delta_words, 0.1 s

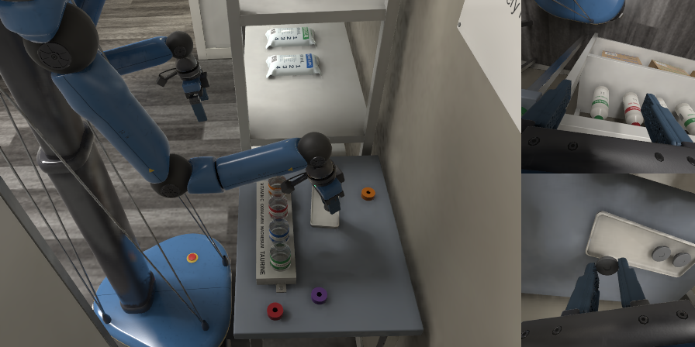R 141 891 724, 24 97 10, -41 0 91, 28. L -219 870 1108, 15 99 1, -4 0 100, 94. Base. Camera 962, -3 73 68, 100 4 0

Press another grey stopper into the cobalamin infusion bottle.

R left 26 up 44 cw 2 tipleft 1 close 27 L right 0 B500500500
